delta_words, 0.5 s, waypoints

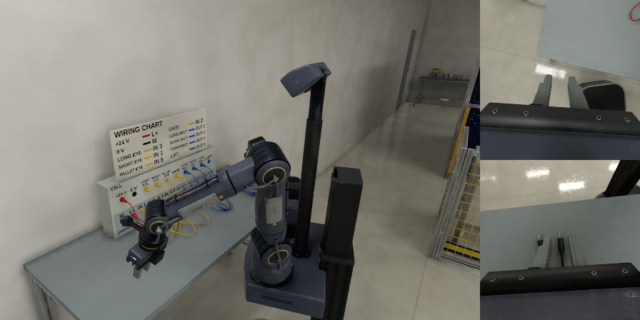R 209 832 1700, 57 71 -42, -60 0 -80, 26. L -275 636 720, -33 93 17, 46 0 89, 26. Base. Camera 890, 1 37 93, 100 -2 0

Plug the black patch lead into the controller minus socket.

R right 3 down 42 near 3 ccw 1 L right 0 B500500500
